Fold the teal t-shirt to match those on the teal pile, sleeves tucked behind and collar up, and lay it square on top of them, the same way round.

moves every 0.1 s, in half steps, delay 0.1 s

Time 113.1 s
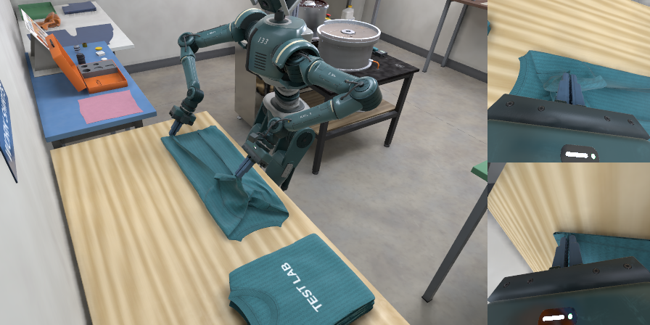C538 R424735602448581473572559536005e439656682 L501706495440572465450500587002e599629505

L455458475506500491500
L451462472504500491500
L449468474504500491500
L447472473506500491500
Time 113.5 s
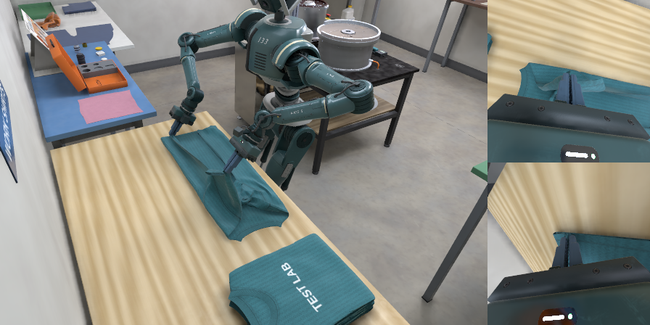C538 R424735602448581473572559536005e439656682 L491697489445577468451500587002e593630501

L447478471506500491500
L449482472504500493500
L453488474502500492500
L456492475504498493500
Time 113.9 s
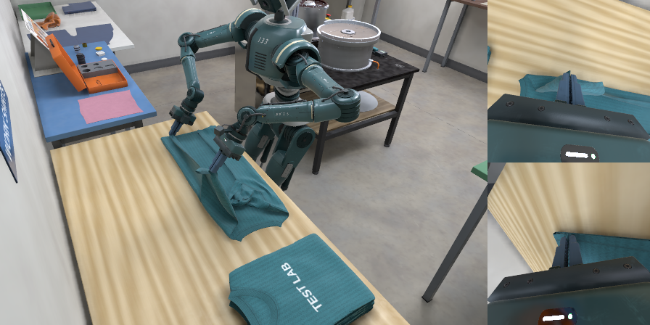C538 R424735602448581473572559536005e439656682 L480692483449581472451500587002e582634496

L458496476503498495500
L464498479501500496500
L473500485501500496500
R500500500 L495500497500500500500
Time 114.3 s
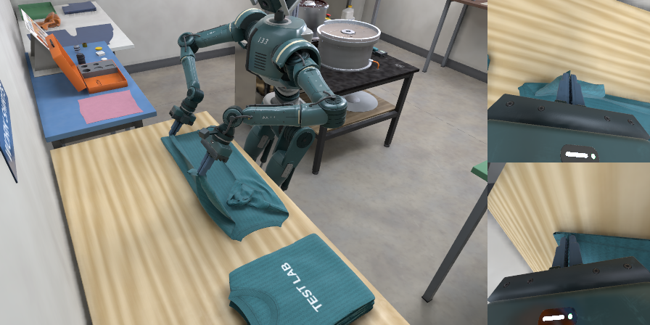C538 R424735602448581473572559536005e439656682 L471692478453584473450500587002e572638493

L517502508
L529506515497500505500
L533508518497500505500
L535510518496500507500
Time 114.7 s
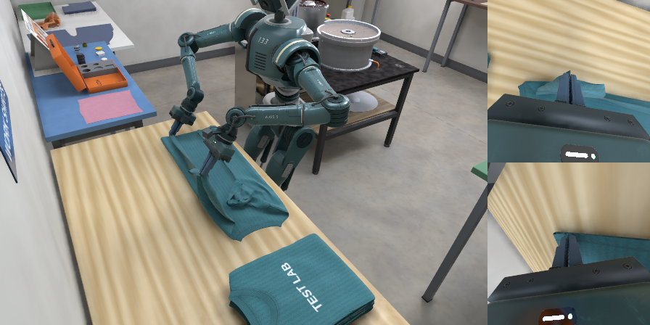C538 R424735602448581473572559536005e439656682 L475693480451583472450500587002e574638494

L537514519496500507500
L540518522496500507500
L542520524496502507500
L542524524496502507500
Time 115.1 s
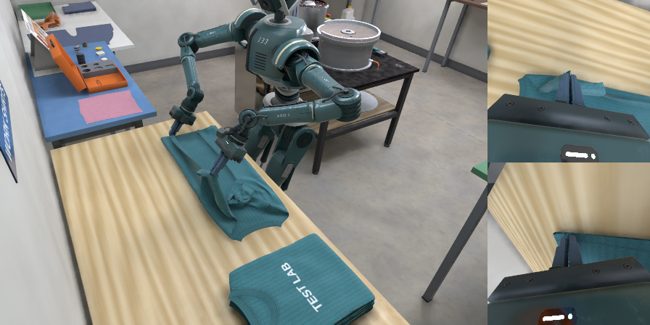C538 R424735602448581473572559536005e439656682 L483696485447579469450500587002e583634496

L540528522496500509500
L539532519496500509500
L539536519496500509500e523496514
L535540518496500509500
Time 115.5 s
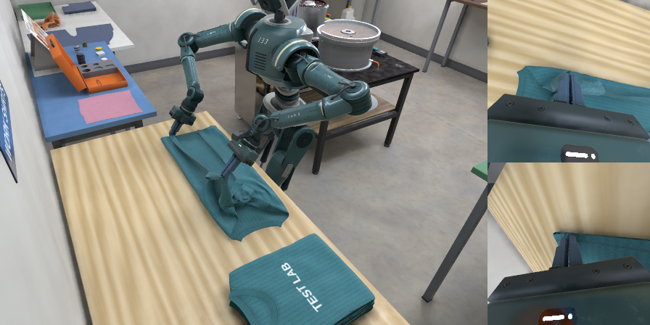C538 R424735602448581473572559536005e439656682 L492702489442574467451500587002e590630500

L531540518494500509500
L529542515494500509500
L525542514496500509500
L520540511496500509500
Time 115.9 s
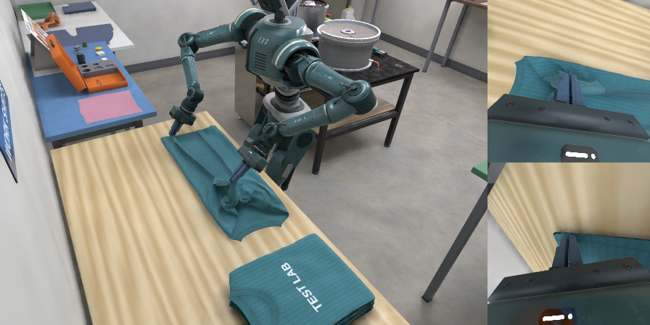C538 R424735602448581473572559536005e439656682 L499711493437569464450500587002e594630502

L517540508496500509500
L513538507496500507500
L511538507496500507500
L509534504496500507500
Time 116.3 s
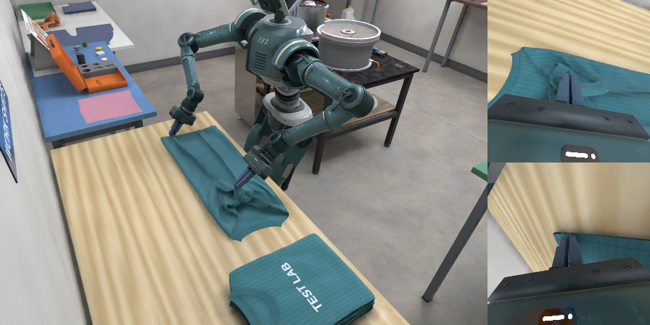C538 R424735602448581473572559536005e439656682 L502719495433564462450500587002e592633500

L505530503497500505500
L503528503497500505500
L504524501497500503500
L502514500498500501500
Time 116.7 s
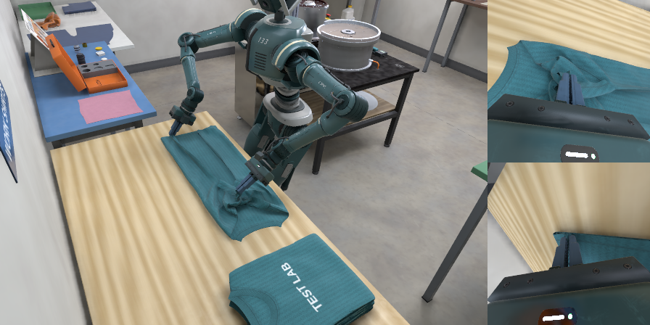C538 R424735602448581473572559536005e439656682 L503726496430560460451500587002e587636498

hold
hold
hold
R498496500502500499500 L495486497502500499500
R499494498503500497500 L489472493503500495500
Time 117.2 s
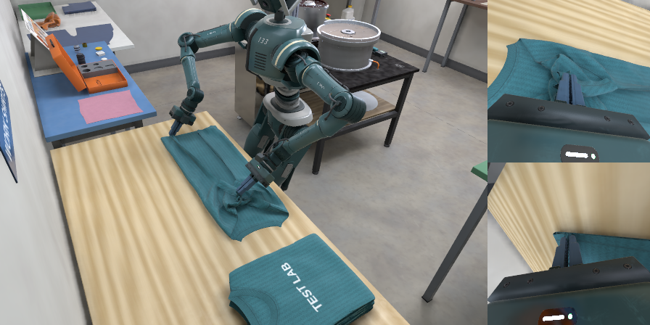C538 R424735602448581473572559536005e439656682 L504727496430559460450500587002e585637497

R499492498501500496500 L486464491504500493500
R496492499501500496500 L484462490504500491500
R494490499503500495500 L480460489504500491500
R495488497503500495500 L476458488504500491500
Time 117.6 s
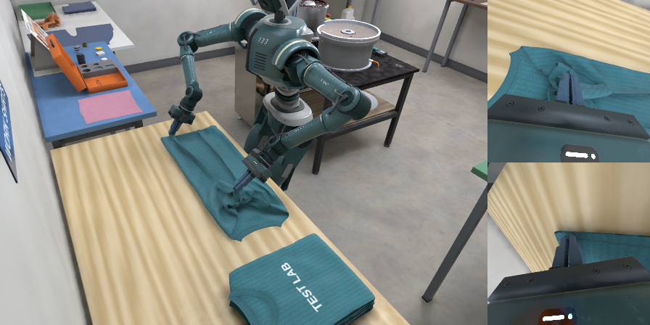C538 R423734602450583474574556537005e439655682 L501720494433564461450500587002e590634499

R497490495504500493500 L474456488507500489500
R495490497504500493500 L473456485507500487500
R493490496504500493500 L471458485507500487500
R493490496504500493500 L469458482507500487500
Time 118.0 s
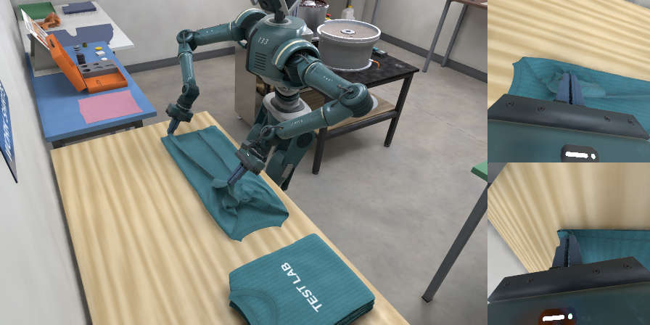C538 R422731601454586477577552539005e438652681 L495711491439570464450500587002e591632500

R493490496504500493500 L467460482508500485500
R493490496504500493500 L463462481508500485500
R493492496504500491500 L462466479508500485500
R493492494504500491500 L460470478509500486500
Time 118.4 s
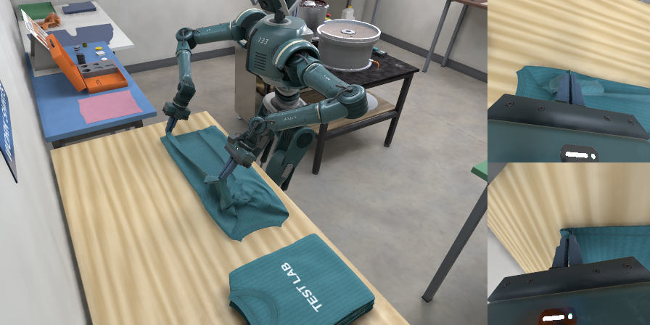C538 R421729600459589480579546540005e438650680 L488702487446578469450500587002e587633498

R491492494504500493500 L458474478509500486500
R489494493504500493500 L456476477508500485500
R489494493504500491500 L454480477508500485500
R491494496504500491500 L454484477508500485500
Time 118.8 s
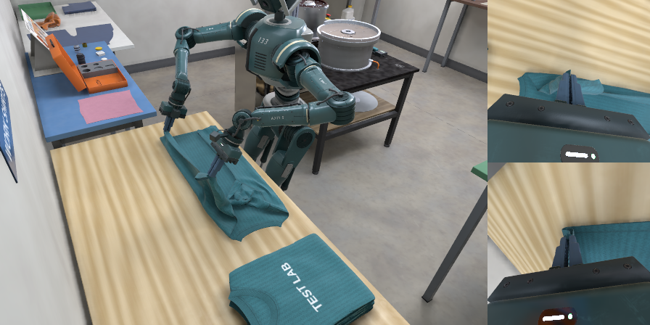C538 R419728599464592482582540541004e437648678 L479696482455586474450500587002e577637494

R491496496504500493500 L455490475508500485500
R491498494504500493500 L456492475507500487500e434506491
R491498494502500492500 L456496477507500487500
R491498494502500492500e499490487 L458498478505500487500
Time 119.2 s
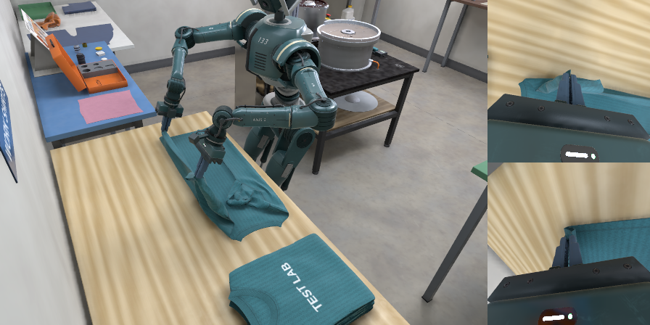C538 R417727598470594485584533542004e437647675 L469694477464591480450500587002e563640492

R491498496503500495500e499492485 L460504478505500489500
R491498496503500495500 L462504479504500491500
R495500497503500495500 L463506481504500491500
R493500496503500495500 L467506484504500491500
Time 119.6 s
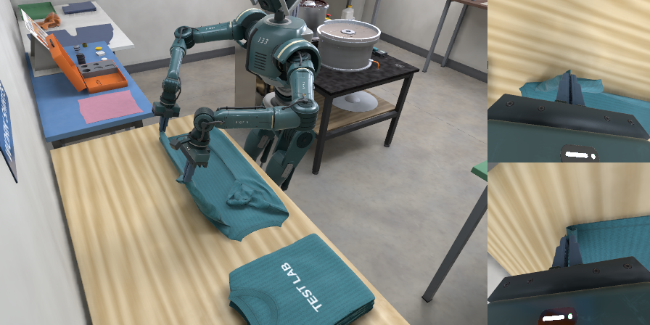C538 R415726597475596487586528543004e437646673 L460694472473595484451500587002e549641492

R493500496 L469506484504500493500
R495502497501500496500 L475506486503498495500
L487504493503498497500
L502500500500500498500
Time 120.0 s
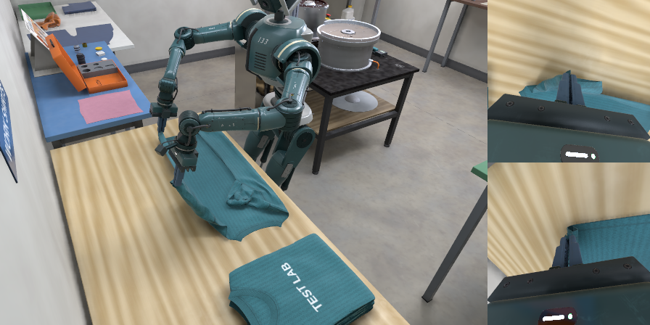C538 R413727596478597489587525543004e437646671 L453695469478597488450500587002e538642494

L511498505
R501498502 L517496506500500498500
R501498502 L522496509
R501498502500500502500 L528494513503500497500
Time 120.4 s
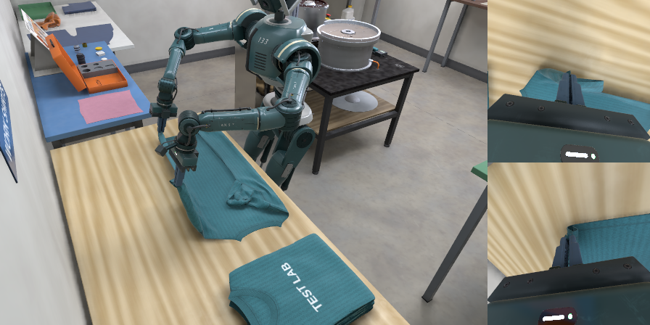C538 R413726596478597489587524543004e437646671 L455695470480597488450500587002e539642494

R504498501 L533494516
R504498501500500502500 L537494517503500497500
R503498503500500502500 L541494520503500497500
R503498503500500502500 L542492520503500495500
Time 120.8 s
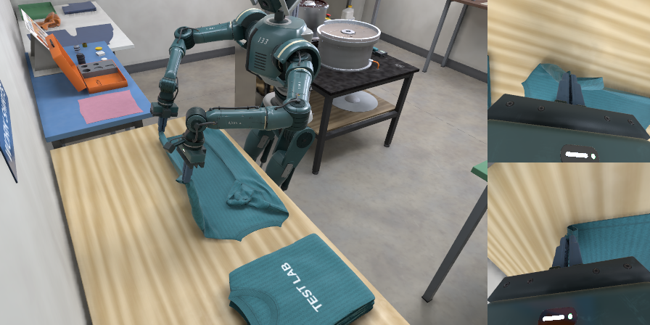C538 R414726596477597488586526543004e437646672 L462694473481598489450500587002e545641492

R503498503500500502500 L544490521
R503500503499500504500 L544494521
R505504505497500505500 L542512520497500505500
R509508506496500509500 L539530519493500513500
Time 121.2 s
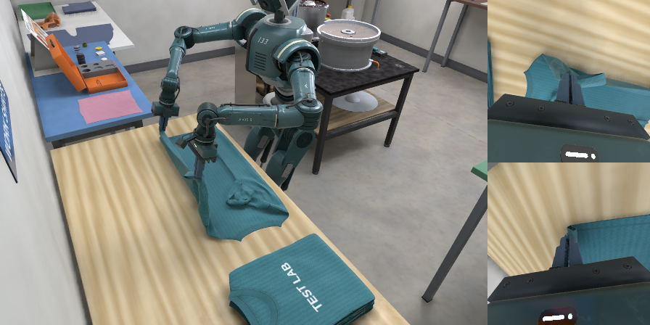C538 R415726597475596488586528543004e437646673 L471692477484598491450500587002e554640492

R511512505495500511500 L535540518490500518500
R509510504493500511500 L535540518490500518500
R509510506493500511500 L535538518490502518500
R509510506495500511500 L533536518490502518500
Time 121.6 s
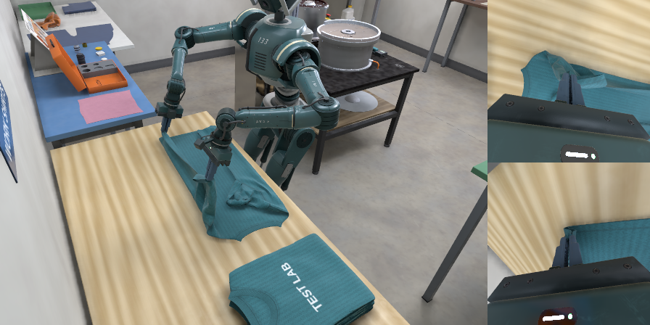C538 R417728598468593484583535542004e437647676 L479700481473595484450501587002e568639493

R511512507496500509500 L533538518492500519500
R509510506496500509500 L531538518492500519500
R507510506496500509500 L529534517490500518500
R507510504496500509500 L529534517490500516500
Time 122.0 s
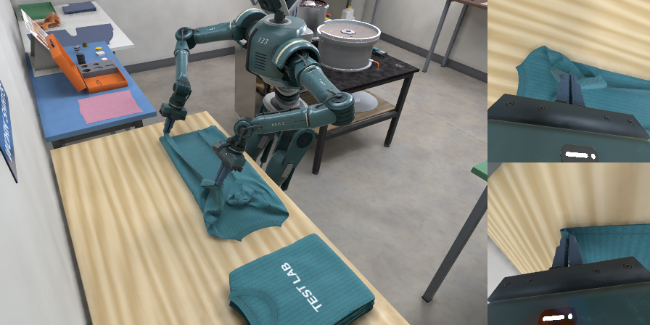C538 R419730599461590481580543541004e437649678 L486708485460589477450500587002e580636495

R509510504496500509500 L529532515492500517500
R509508504496500509500 L527532515492500517500
R507506506496500509500 L527530515492500515500
R507508506496500509500 L525528514493500513500
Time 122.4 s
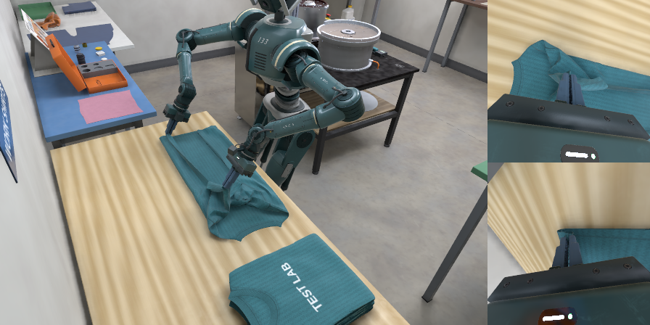C538 R421732600455587478577550539004e438651679 L492715489449581471450500587002e585634497

R507508504496500507500 L522526511493500513500
R505506503496500507500 L520524511493500513500
R503506503497502505500 L521522509493500511500
R505506503497500505500 L519520508493500511500
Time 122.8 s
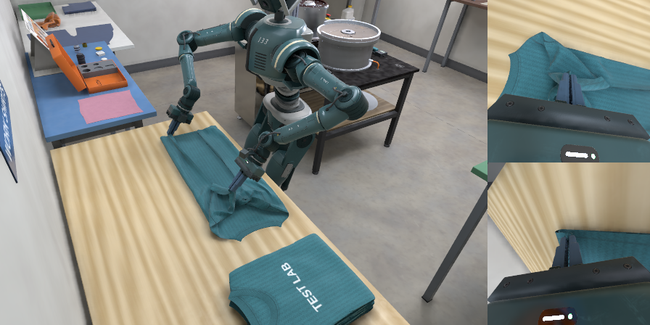C538 R422733601450583475574556538004e439654681 L498720491442574467450500587002e587633498

R505506503497500505500 L517518508496500509500
R503504503499500506500 L513516507496500509500
R503504503499500504500 L511514507496500507500
R503504503499500504500 L509512506497500505500
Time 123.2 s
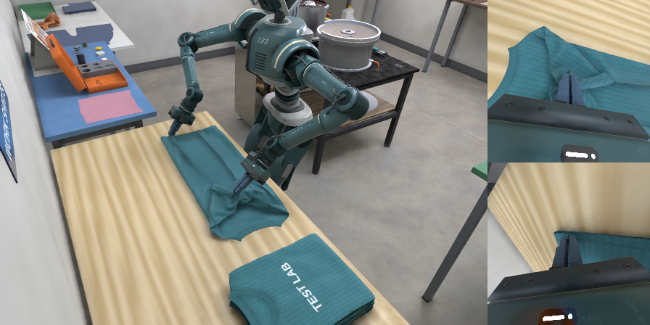C538 R423734601447580473572559536004e439656682 L501724493437568464450500587002e587634498

R501504502 L509510506497500505500
R502502500498500501500 L507508504
L504506501499500504500
L502502500
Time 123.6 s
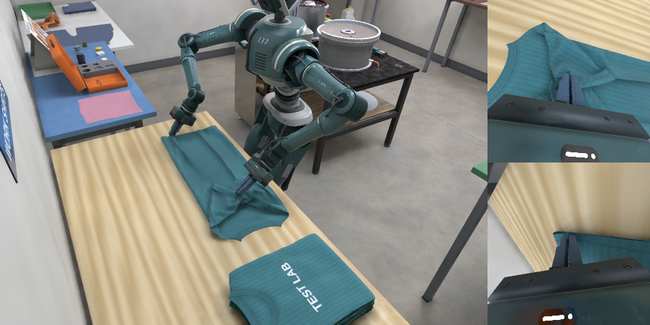C538 R424735602445579472571561536004e439657682 L503727494434565463450500587002e586635498

R500500500
hold
hold
L503502503
L507502506498500500500
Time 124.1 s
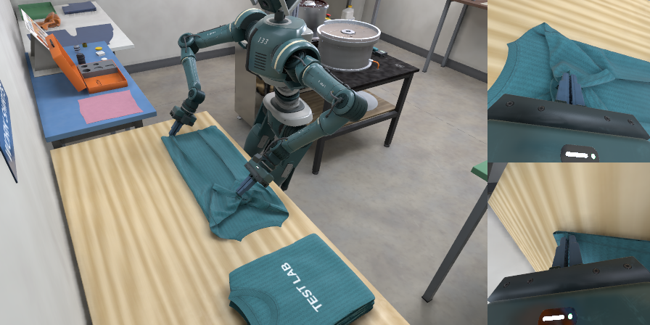C538 R424735602445579472571561535004e440657682 L504727495433564462450499587002e586635498

L511502507
L511502507500500502500
L513502507
L512502509500500502500
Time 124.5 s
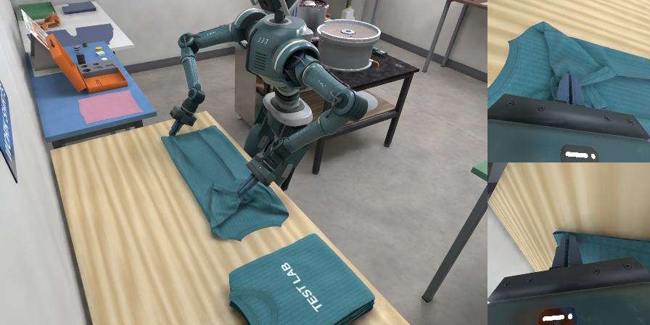C538 R424735602445579472571561535004e440657682 L506728496433564462450500587002e587635498

L514504509498500501500
L514504509
L512502509500500502500
L512502509
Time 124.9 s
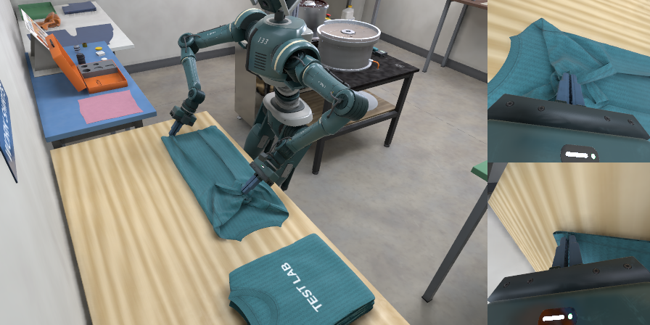C538 R424735602445579472571561535004e440657682 L508728498432563461450500587002e587635498

L511502507500500502500
L507502506
L505502503
hold
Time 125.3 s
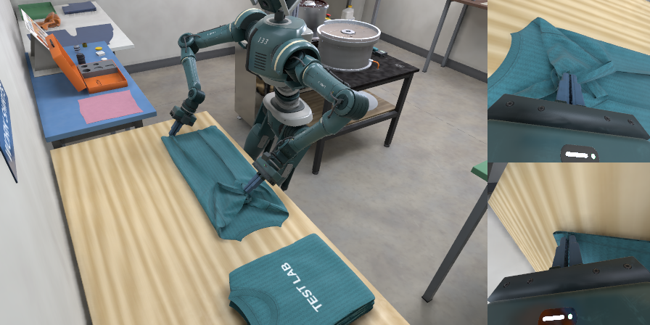C538 R424735602445579472571561535004e440657682 L511728499432562461450500587002e587635498

hold
hold
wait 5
R502498500500500500510 L502500500500500500512
R503496503500500500522 L503500503500500500526
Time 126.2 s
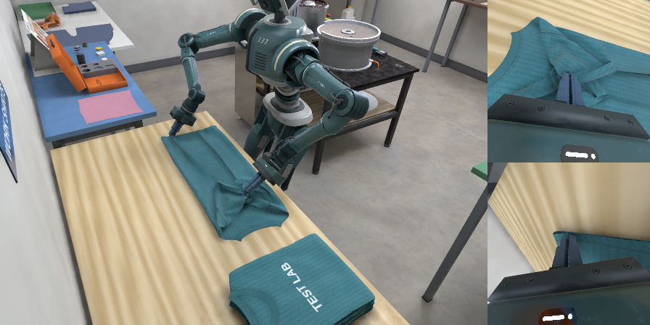C538 R424735602445579472571561535004e440657682 L511729500432562461450500587002e587635498

R503494503 L505500503
R505494503500500500520e499494498 L507500504500500500522
R511494507e498492501 L511498507e511500505
R516494510 L512496509
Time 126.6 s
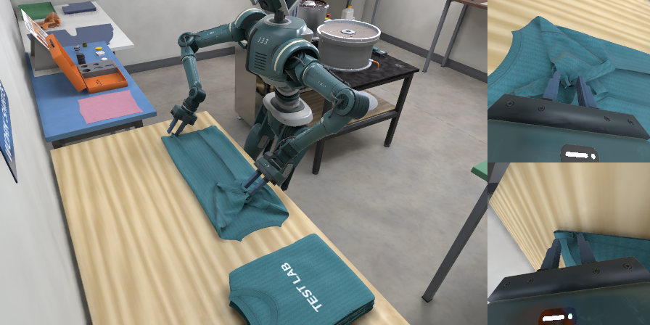C538 R425734602445579472571561535034e439656683 L512729500432562461450500587035e588634498

R516492510502496499500 L510490509501500496500
R513492507505490497500 L508488508504500493500
R513490507507488496500 L502484509504500491500
R515488508508486494500 L499480512507500489500
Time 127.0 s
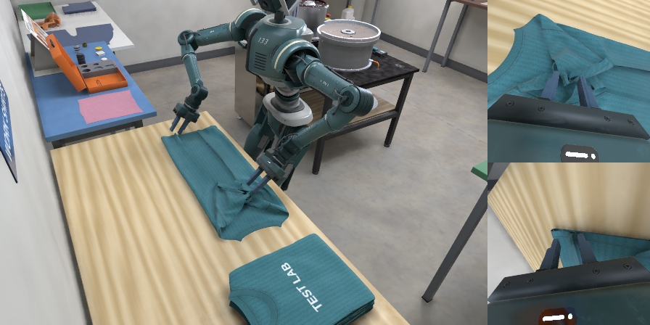C538 R428732604448580471570559540034e439654684 L514726502434565462450500587035e591633500

R518488510510484492500 L497478514507500487500
R518486512510482492500 L496476516507500487500
R522484511511482490500 L492476519508500485500
R524482512511480490503 L487476520510500484500
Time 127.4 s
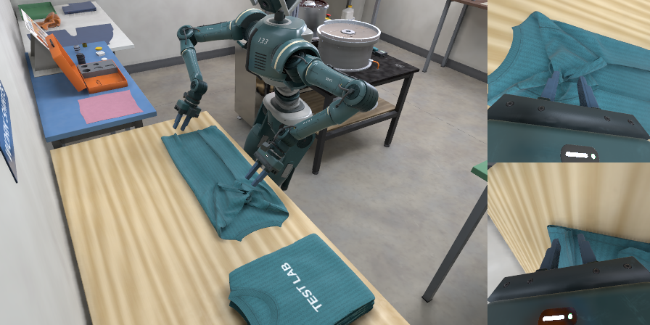C538 R432729607456585471567552552034e438649687 L514722505440572465450500587035e594629502

R523480514512478491500 L482478523510502484500
R525478516512478491500 L480478526510500484503
R527476515513478489500 L473478529510500482500
R527476515513478489500e497456503 L468478530510500482500
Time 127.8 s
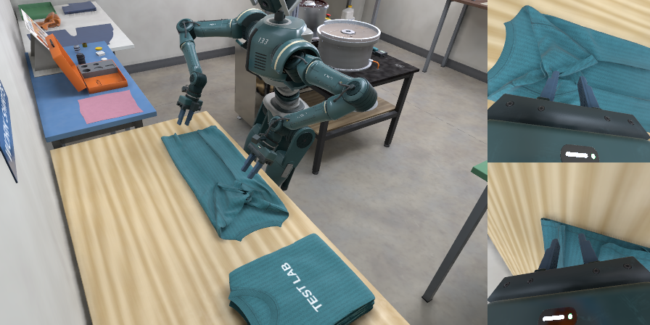C538 R438725610467590473561542567037e438643689 L509716511450582471450500587038e593628502

R527476517513478489500 L464480531510500482500
R531474518513478489500 L459482534510500482500
R529474517513478489500 L453484534510500482500
R529474517513476489503 L449484535510500482500
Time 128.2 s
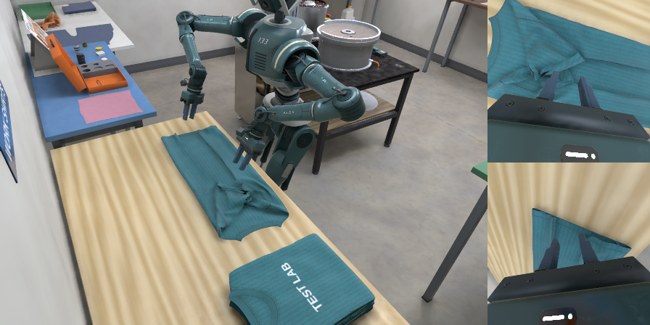C538 R444719614478595477552531580037e437634690 L501712517461590478450500587038e585634497

R529474517512478491500 L449486535510500484500
R529474517512480491500 L446486537508500483500
R525474516512482491500 L445488534508500485500
R523476514510482492500 L445490532508500485500
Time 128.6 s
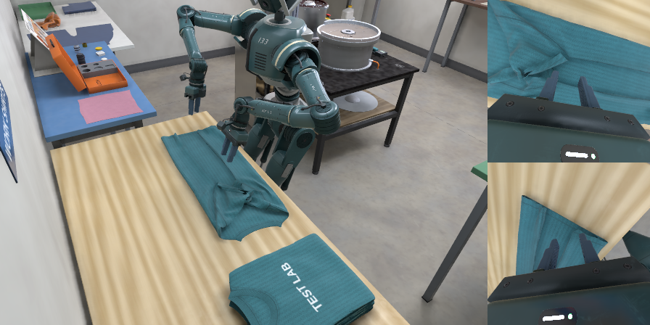C538 R450713617489598484540520590040e438628692 L489709525473595484451500587038e568643493

R523478514510484492500 L450494529507500487500
R522478511508486494500 L450494527507500489500e425516505
R518482510508488494500 L455496524506500491500e435510507
R514486509505488495500 L462496522506500493500e447508508
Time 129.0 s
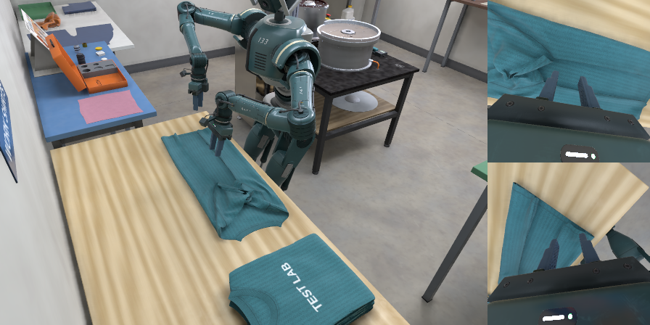C538 R455709620495599489530512595040e439624692 L478708531482598490451500587038e550649493

R509492506503492497500 L478496513503500495500e468504505
L493498504
hold
hold
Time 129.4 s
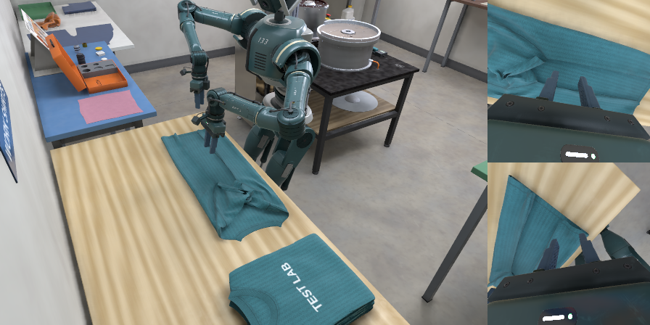C538 R456707621498600491526509596040e439622692 L474707534485599492451500587038e542650494

R500500500
L497500503
R504502499502496500500 L483500521
R508504500502492500500 L468500540
R510506500502490500500 L457502552
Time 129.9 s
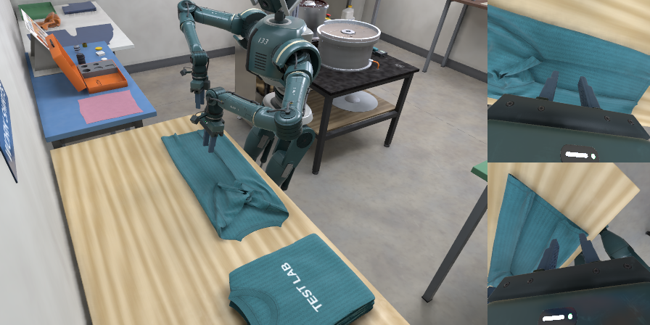C538 R457707621498600492524508597040e439622692 L472707537485599492451500587038e540651495

R512508501502488500500 L453502559500502500503
R514510501502486500500 L448502566
R514510501500484500500e498498489 L445504569
R516512500502484500500 L442506573
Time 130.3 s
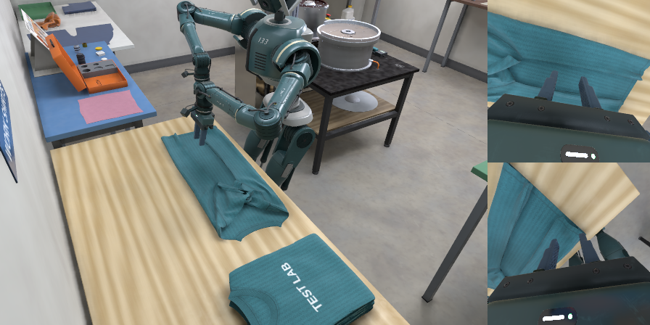C538 R460709621498600493515507599040e438623690 L461708550485599492451500587041e525655501

R516512500502482500500 L442508573500502498500
R516514500502482499500 L442512573
R515516499502482499503 L442512571502502500500e433506558
R515518499502480500500 L445514569e441504558
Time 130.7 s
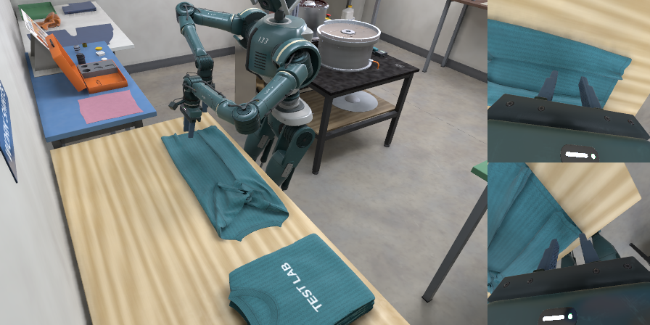C538 R463712621499600494501506600040e438623687 L448710566487599492452501588041e507658513

R515518497502480500500 L447516568502502500500e446506563
R513520497502480500500 L450520564
R511522498502480500500 L453522559500502500500
R511522498502480500500 L457524554500502500500
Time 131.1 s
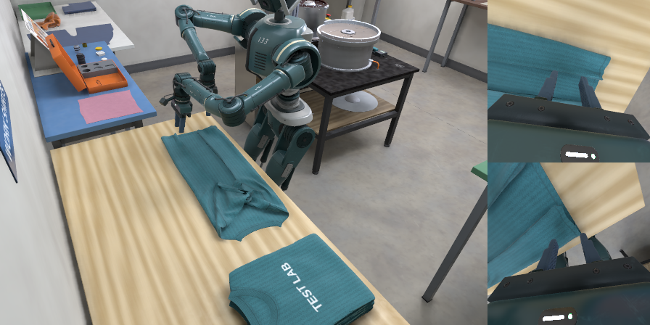C538 R466716621500600496486504599043e437626683 L437714580487599493453500588041e496659527

R511522498502480500500 L462524549502502500500
R509522498502482500500 L468526542502502500500
R509522498502482500500 L471526536500502500500
R507522497502482500500 L474526531500502500500
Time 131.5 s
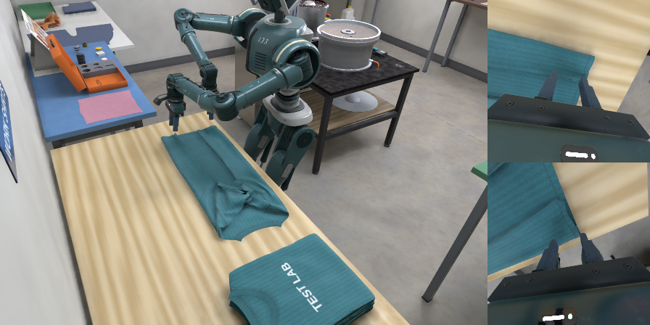C538 R468721620500600498472502596043e436628679 L429719590487599493454500589041e489661539

R507522497502484500500 L480526526500502500503
R505520497502486500500 L483526521
R505518497502488500500 L485524519
R503516497502488500500 L488522516502502500500
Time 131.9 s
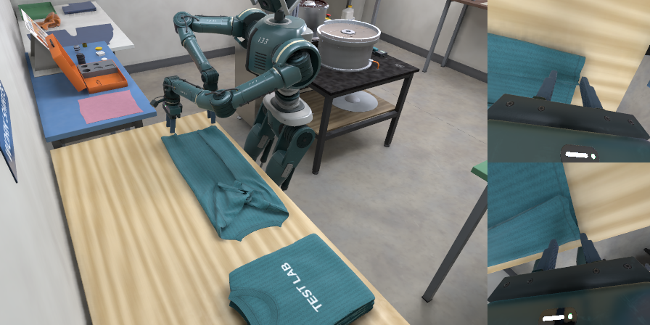C538 R469726620500600499461501592043e436631676 L424725595488599493455501589044e487663548

R502514499502490500500 L491518510
L497510505
hold
R500500500 L500500500
